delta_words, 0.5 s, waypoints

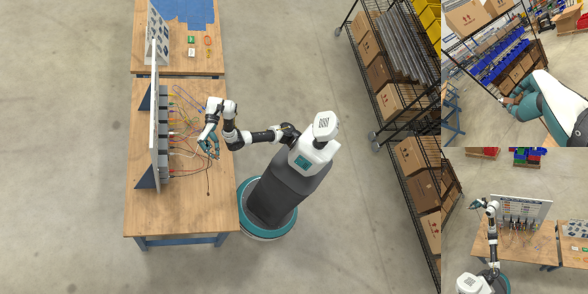R 117 1206 580, 47 39 -79, -86 0 -52, 3, tips 15 33 124, 17 56 126, 7 45 63, -10 43 56, -22 41 51. Base. Camera 1968, 11 88 45, 99 -12 0

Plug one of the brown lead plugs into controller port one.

R right 0 close 3t504525490i503476488m500500500r500500500l500500500 B500500500
